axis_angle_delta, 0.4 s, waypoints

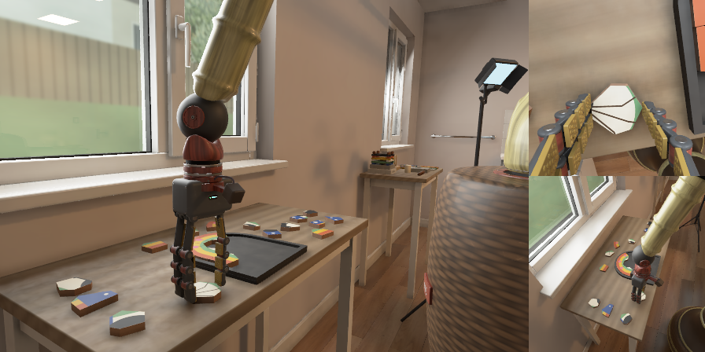R 563 51 29, 0 0 -100, -43 -90 0, 61. Camera 296 576 289, 29 -95 -13, -96 -30 2

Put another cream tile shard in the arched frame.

position: 0.1 -0.2 1.5; rotation: -0.03 0.05 1.00 2.0; gripper: 5.5
